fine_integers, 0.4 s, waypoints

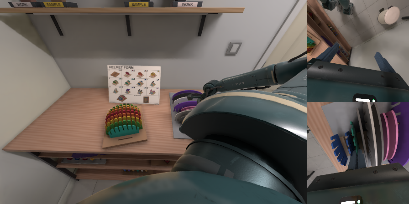R 193 -553 105, 0 0 -100, 67 -75 0, 3. L 271 330 458, 1 0 -100, 0 100 0, 110. Base. Head -45 41. Camera 89 -60 584, 54 -54 -65, -71 -71 0
19333,-55300,10452,-29334,-11198,19,313,27064,33037,45800,-10,31346,32,11000,0,0,0,-7842,7072

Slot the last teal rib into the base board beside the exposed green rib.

19335,-55303,11155,-29338,-11191,24,0,27064,33036,45800,-10,31346,34,11000,-3,-3,1,-7840,7071
